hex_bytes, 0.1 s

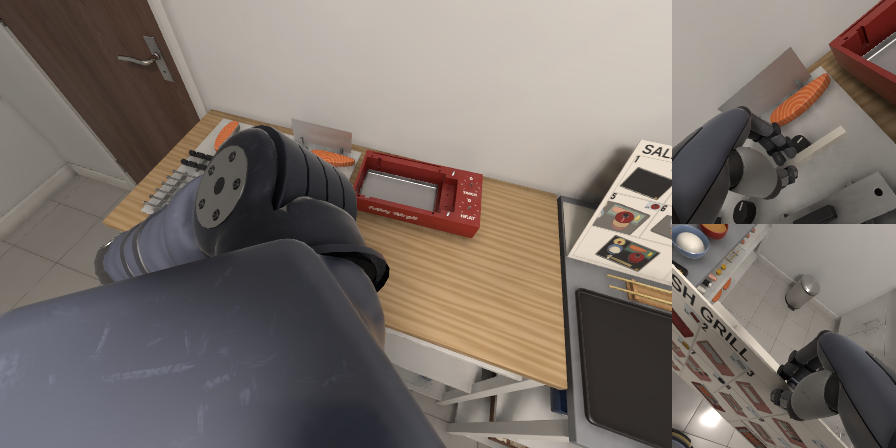R 462 311 -318, -19 98 8, 89 21 -40, 0, tips 15 39 124, 21 54 125, 4 50 126, -13 47 121, -27 50 109. L -96 627 589, 5 99 11, -33 12 -94, 5, tips 15 -38 124, 24 -58 125, 6 -58 125, -10 -40 59, -21 -40 53. Base. Head 73 56. Camera 695, 0 83 56, 100 0 0

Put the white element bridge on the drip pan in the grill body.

800800800800800800FFF80080080080080080080080080080080080080080080086A7D67AD7F17EE72DFFF800800800800800800800800800800800800800800800800800800800800
